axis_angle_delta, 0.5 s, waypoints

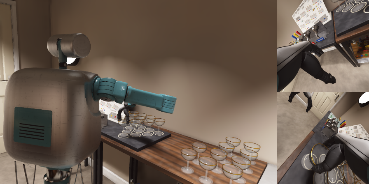R 432 -208 142, -1 0 -100, 57 82 0, 74, tips 15 4 125, 21 92 126, 4 93 125. L 347 115 91, 0 0 -100, -100 0 0, 88, tips 15 5 124, 21 -98 125, 4 -98 125. Base. Camera -773 -573 555, 96 22 -16, 23 -97 4

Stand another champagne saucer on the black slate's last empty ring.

right position: 0.7 0.5 -0.2; rotation: 0.76 -0.64 0.04 0.2; gripper: 5.9; thumb: 0.1 2.5 -0.1; index: -0.1 -1.6 0.0; middle: 0.0 -0.8 0.0
left position: 0.0 0.0 0.0; thumb: 0.0 0.0 0.0; index: 0.0 0.0 0.0; middle: 0.0 0.0 0.0
base: 0.0 0.0 0.0
